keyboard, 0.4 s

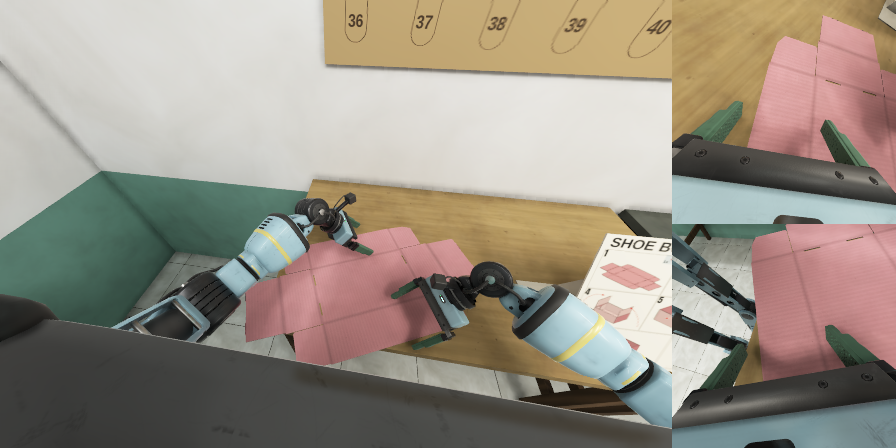R 172 560 192, -69 71 -14, -25 -5 97, 110. L 83 559 445, 70 70 14, 26 -6 -96, 110. Base. Camera 594, 0 74 67, 100 0 0

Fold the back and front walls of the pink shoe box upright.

R> f14 L> d1 f16
